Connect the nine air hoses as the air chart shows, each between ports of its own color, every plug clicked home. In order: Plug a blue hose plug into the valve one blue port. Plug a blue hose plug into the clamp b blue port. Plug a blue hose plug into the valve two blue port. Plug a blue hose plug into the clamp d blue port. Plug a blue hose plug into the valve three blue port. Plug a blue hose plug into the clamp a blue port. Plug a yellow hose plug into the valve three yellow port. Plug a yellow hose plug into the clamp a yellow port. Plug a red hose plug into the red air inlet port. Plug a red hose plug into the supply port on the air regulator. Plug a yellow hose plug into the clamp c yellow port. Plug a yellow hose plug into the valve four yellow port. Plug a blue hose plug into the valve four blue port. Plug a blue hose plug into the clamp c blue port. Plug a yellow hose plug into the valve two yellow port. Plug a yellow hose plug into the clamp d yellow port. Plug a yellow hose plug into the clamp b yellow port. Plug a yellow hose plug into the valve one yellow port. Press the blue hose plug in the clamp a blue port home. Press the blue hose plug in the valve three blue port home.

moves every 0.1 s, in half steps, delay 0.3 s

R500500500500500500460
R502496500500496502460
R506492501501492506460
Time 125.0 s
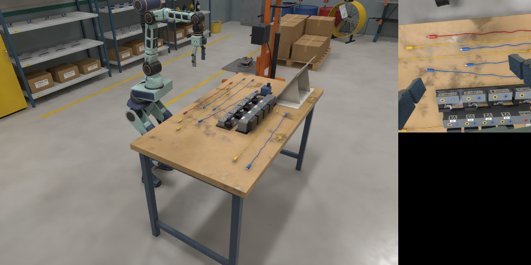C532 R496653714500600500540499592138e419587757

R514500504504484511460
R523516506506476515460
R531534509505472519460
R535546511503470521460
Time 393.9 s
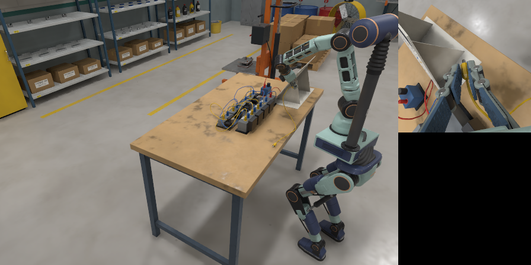C532 R647684684550574544536529411013e670591601

R430486495485516532500
R429488499487516532500
R429494503487516532500
R428500505487518532500
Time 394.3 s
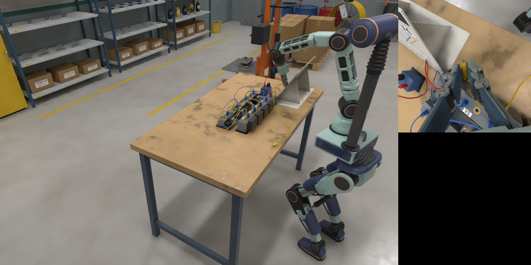C532 R632679682535589530518525405013e669592603

R426504509489520533500
R425510513491520531500
R429518517491520531500
R430524522493522531500
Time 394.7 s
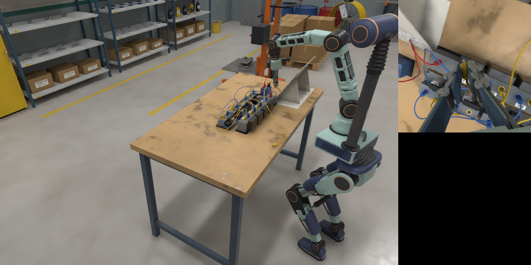C532 R616678682515597517500517401013e665594607

R430528524495524532500
R432532524497526530500e475516516
R431538526500528528500
R433546528502526527500
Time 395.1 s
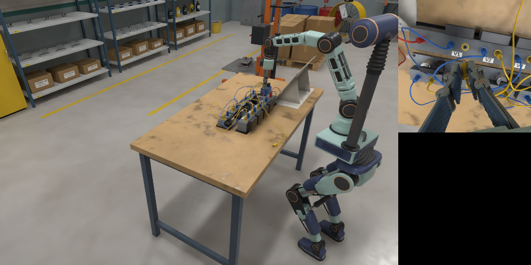C532 R600682686495599510481508402013e660597613

R437552531504528527500
R441558531508528526500
R445560528510528524500
R458558522509520518500
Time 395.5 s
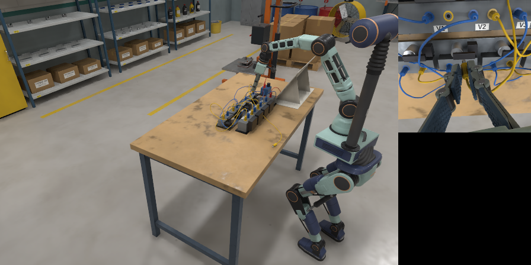C532 R584690692477597512461502408013e654601617

R473552516506514511500
R484542510503508507500
R493528503
R500514502
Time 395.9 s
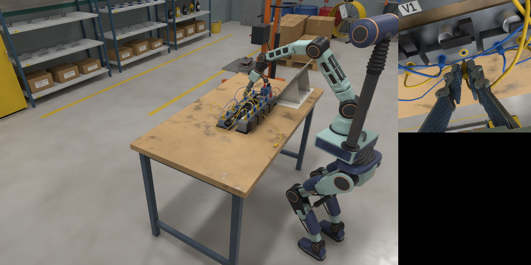C532 R573703698466591522445500416013e649605619

hold
R500500500
hold
hold
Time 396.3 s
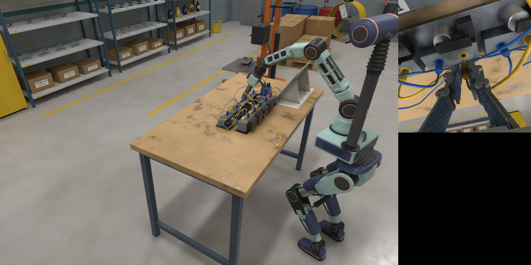C532 R572708699465591524443499418013e647607621

R500502500
R498506500502500498500
R496510497
R496510497
R500510500
R500510500
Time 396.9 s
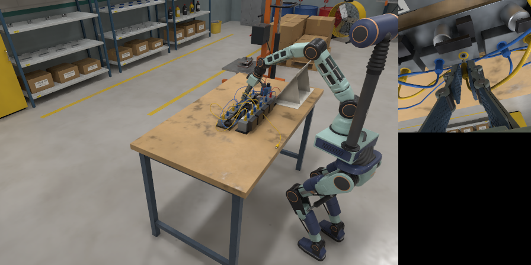C532 R572708699465591524443500418013e646608620

R500510500
R500510500
R500510500
R500512500
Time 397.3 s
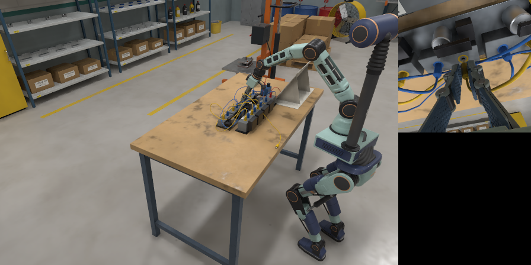C532 R571711698465591524443501418013e646608621

R498514500
R498516500
R498516500
R498518502
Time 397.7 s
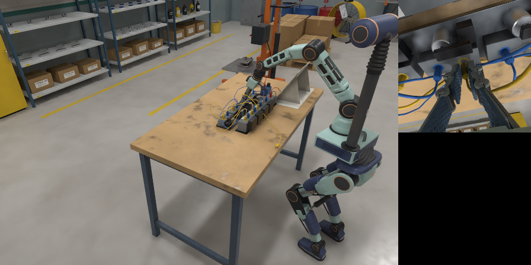C532 R572713698465591525443501418013e645609621

R498522502
R498526500
R498530500
R498528500
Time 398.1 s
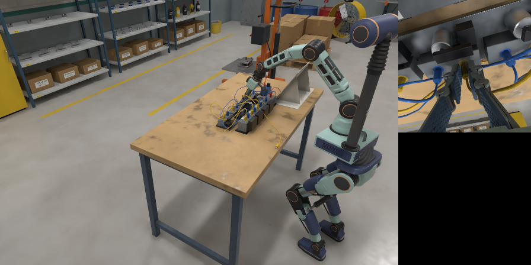C532 R572714698465590525443501418013e645609622

R498532500
R498536500
R498504502498500498500
hold
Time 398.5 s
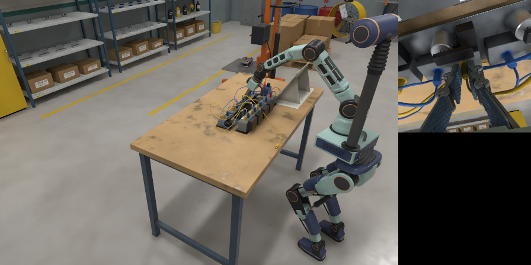C532 R572715699464590525443501418013e645609622

hold
hold
hold
hold
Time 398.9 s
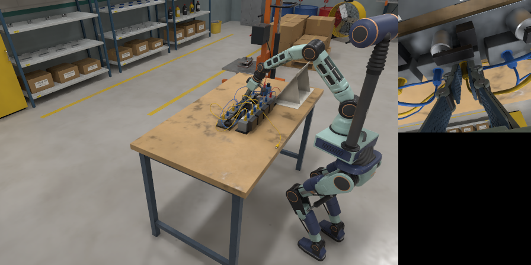C532 R571715699465590525443500418013e645609622

R500500500
hold
hold
hold
R500502500500500500516
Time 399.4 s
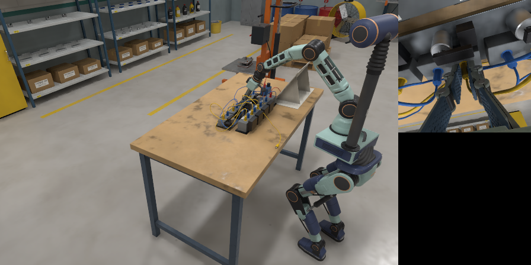C532 R571715699465590525443501418013e645609622

hold
hold
hold
R500496500
R500486498498500498500
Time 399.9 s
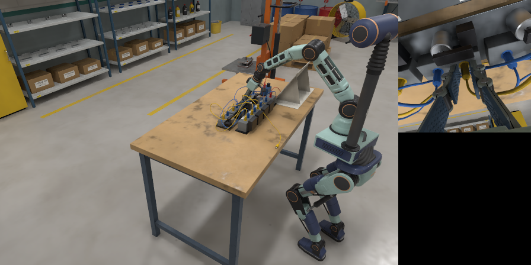C532 R571715699464590525443500418025e645609622

R503472496
R507450493
R509432493
R511424494
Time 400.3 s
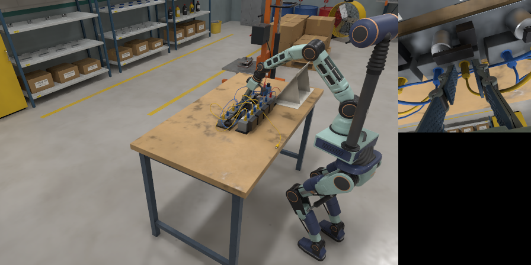C532 R572714698465590525443501418029e645609622

R511424492
R512420488497504495500
R517420484493510491500
R527428472488516486500
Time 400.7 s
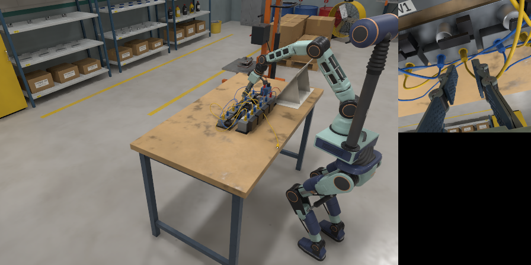C532 R574700697465590525443501418029e650604618

R537438457485520481500
R543454444483524479500
R544472436481526479500
R541492433479526481500
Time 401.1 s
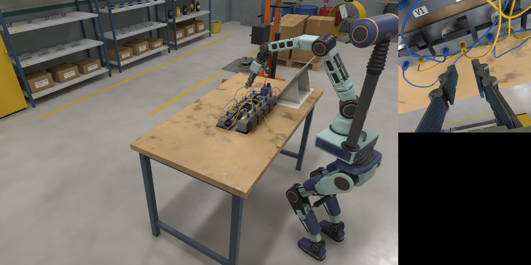C532 R578683693472594522438500422029e654600613

R537504429477526480500
R533516430476526482500e486506488
R531522430476526482500
R529526432476526484500
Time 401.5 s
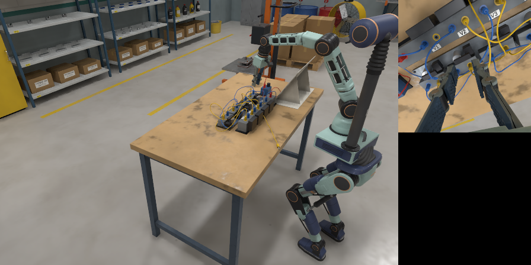C532 R587676679490599512424500435029e656598608

R528530436476528486500
R524530439474528488500
R524530439474526488500
R523532441475526490500
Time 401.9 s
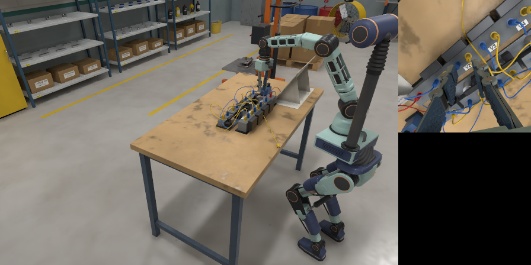C532 R594680664503600496413500451029e654599606

R523532441475526492500
R521530443473526494500
R521530445473528494500
R521530443472528496500
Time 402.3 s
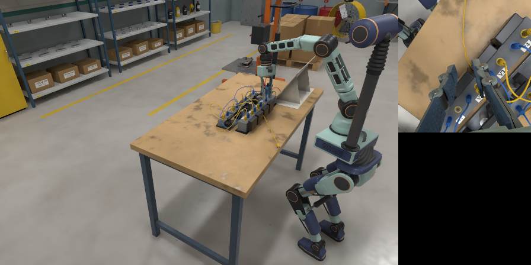C532 R599687651508597476405501470029e653599606

R521530443474526498500
R520530446476526498500
R520530448474528500500
R518530448473528502500
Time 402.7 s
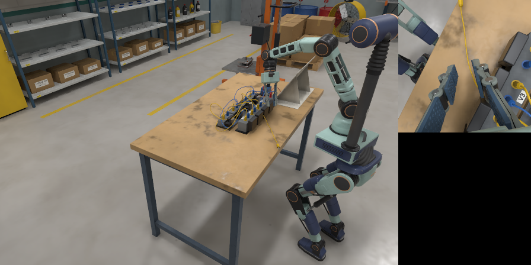C532 R604694638505589456400501490029e654599607

R520530446475528502500e504498503
R518532446475528504500
R516532448477526507500
R518536450477526507500
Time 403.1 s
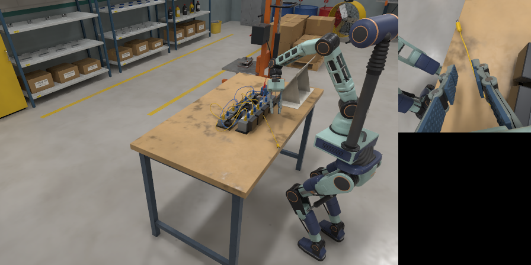C532 R608700626494579439401501511029e656598609

R518538450477528507500
R513538453478526509500
R511540455480524509500
R508542461483520507500
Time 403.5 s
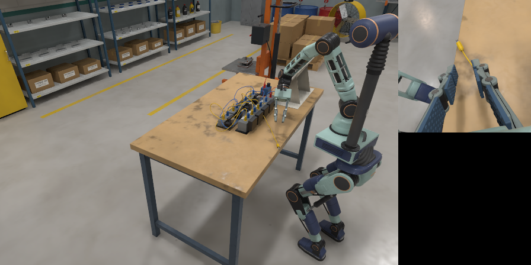C532 R612708614477566428405501531029e657598611

R505540468489514504500
R503530480496508501500
R502520488
R501510496500500500500
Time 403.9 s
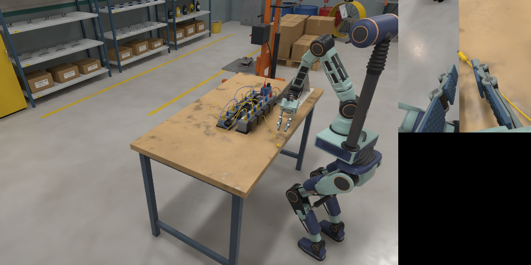C532 R615717605459552425412501548029e652603617

hold
R500500500
hold
R500498500500498500500
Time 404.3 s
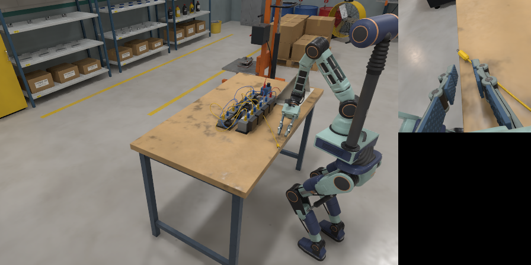C532 R615722602456550425414501552029e649606620

R500494498500494500500
R502486498502488502500
R502478498502478502500
R500472500500470500500
R492480501500466500500
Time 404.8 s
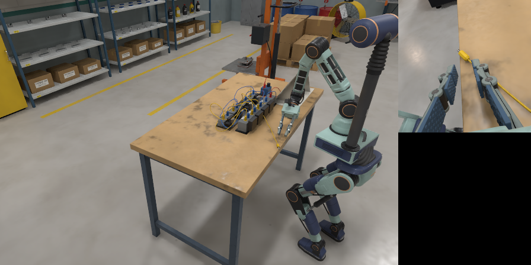C532 R615721602457550425413501550029e649606619

R481490505500466500500e468520495
R472504510498466500500e455534501
R470516514498468500500e452542509
R470522512500476500500e456540509
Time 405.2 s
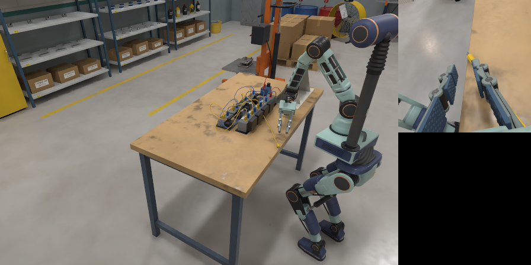C532 R615716602473551418405500531029e649605617

R472524508500484500500
R479522503
R488516500
R496508499
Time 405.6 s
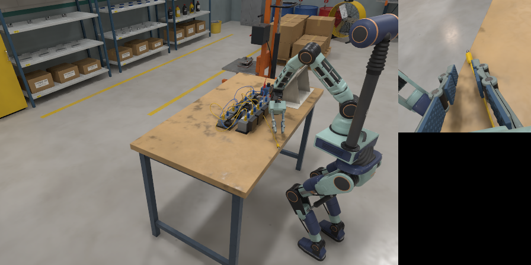C532 R608719604494550414400501508029e639613618

hold
hold
R498500498500500502493
R499502482
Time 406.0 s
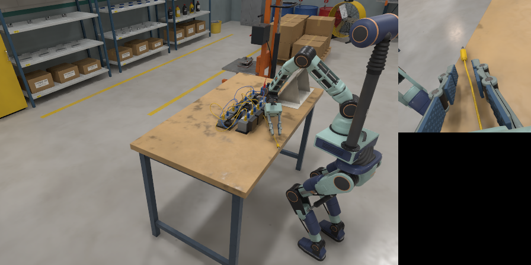C532 R605722604497550413400501504029e635617620

R500504462500502500500
R500504445
R501508443502502500500
R499514451
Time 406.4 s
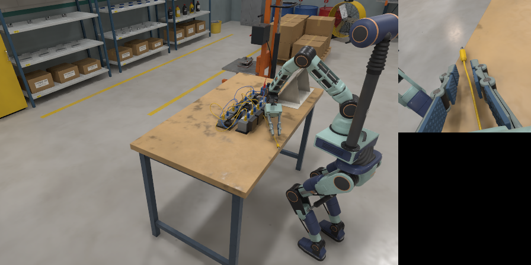C532 R605723603496550413400500505022e635617619

R499518465500502502500
R499522480
R500522488
R501514492
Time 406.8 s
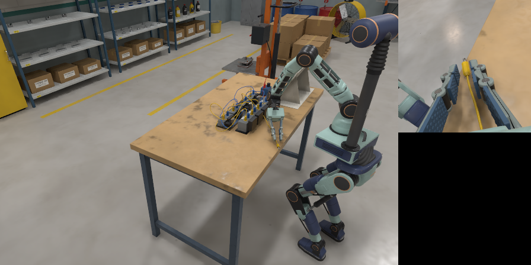C532 R605725591495550414400500506022e636614614

R501508494
hold
hold
R500500500500500500478
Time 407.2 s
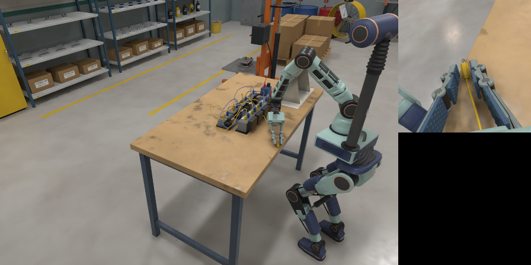C532 R605729588494550414400499507022e634616614

hold
hold
hold
hold
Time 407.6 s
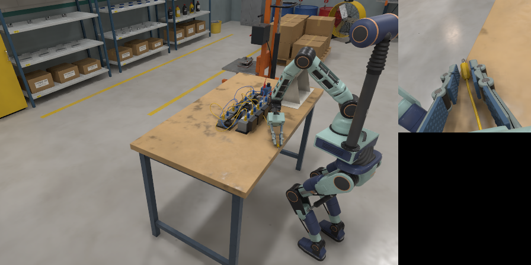C532 R605729587494550414400499507019e633617614

hold
hold
hold
R499488504506498499500
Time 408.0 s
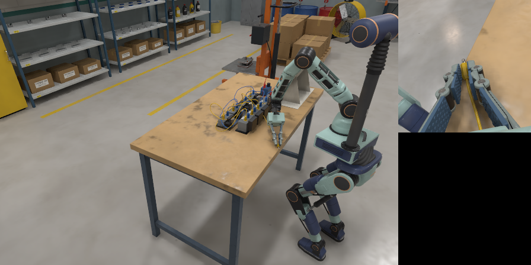C532 R605729587494550414400499507013e633617614

R501476508512496498500
R507464517523494497500
R510456530531492499500
R511456544535488499500e558446452
R514460553536486500500
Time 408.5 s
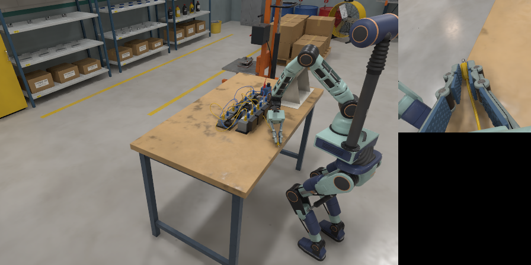C532 R605726588496556417400500505013e636613612

R516464557535486499500
R519464564536484502500
R518464566536484502500
R518462568536482504500
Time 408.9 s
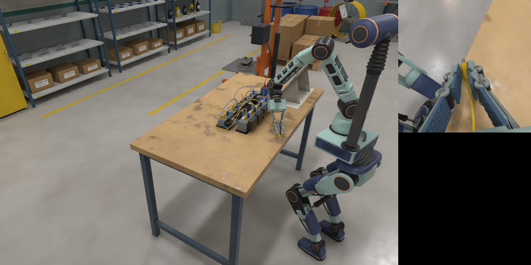C532 R608716598502576435400500496013e649601602

R517462571534482505500
R519462574534482505500
R519464574534480505500
R518462578533480507500
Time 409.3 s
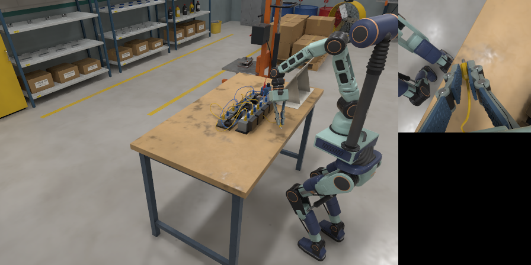C532 R613708613506590458401499484013e662594598

R518462578531480507500
R518462580531478509500
R515464583531478511500
R513466585528478512500
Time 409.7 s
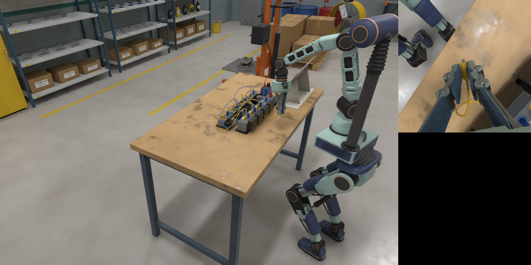C532 R617700630505598482404499470013e674590597

R509470586528478512500
R505474588528478514500
R497484587528478516500
R489494585528478516500
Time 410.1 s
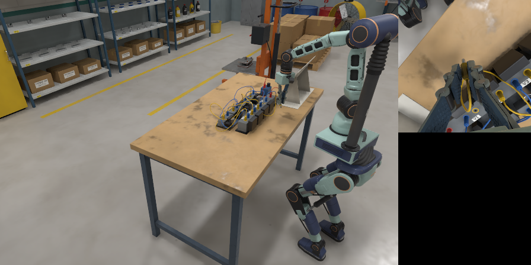C532 R620692648497600504411499455013e686587597

R476510579528478518500
R467524572525478520500
R462536561523480520500
R462542551520484517500
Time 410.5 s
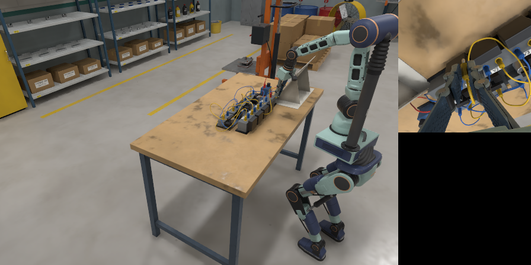C532 R619689667483596523420500440013e691587598

R463544543514490512500
R468542536507494505500
R476532525
R483522516
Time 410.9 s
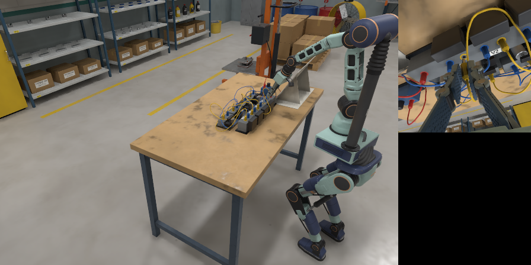C532 R610697680467588534429500430013e683588599

R491510507
hold
hold
hold
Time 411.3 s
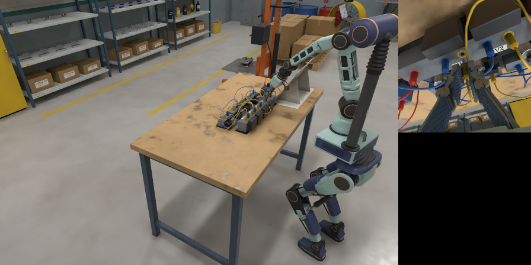C532 R606703686465587535430501429013e673591604

hold
R500502500
R500504500
R500508500500500502500
R502508500
R502508500
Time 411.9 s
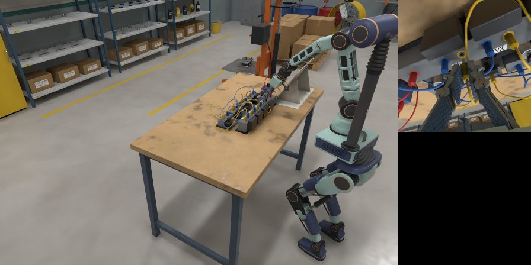C532 R605703685465587535430501429013e673591604

R500506500
R500508500
R500510500
R500512500
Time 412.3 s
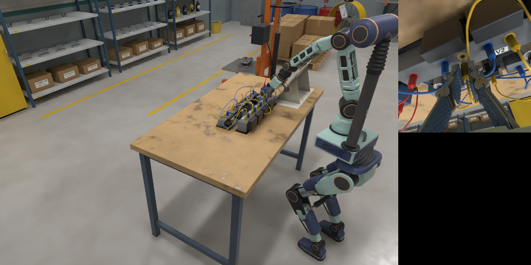C532 R606705685464587535430500429013e673591605

R500512500
R498512500e488504500
R498512500
R498514500
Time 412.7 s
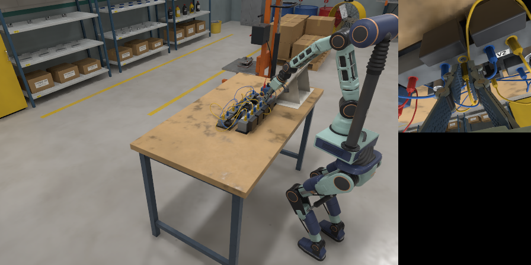C532 R606707686464587535430500429013e672591606

R498516500
R498518502
R498520502
R498522502
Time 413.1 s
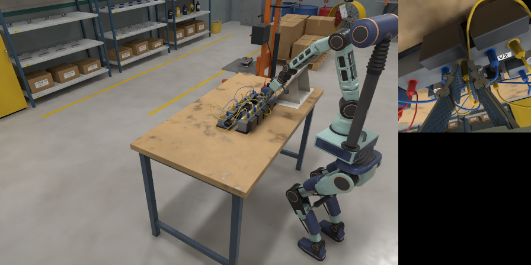C532 R606708685464586535430500429013e670592606

R498522500
R498526500
R498532500
R498502502498500498500
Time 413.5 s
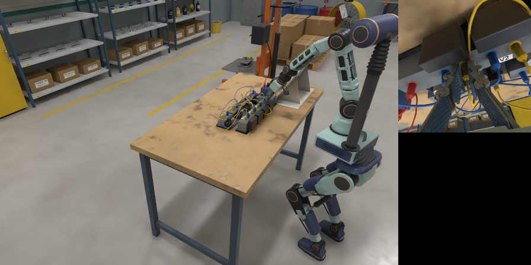C532 R606710685463586536430500429013e670592607

hold
hold
R498504502
hold
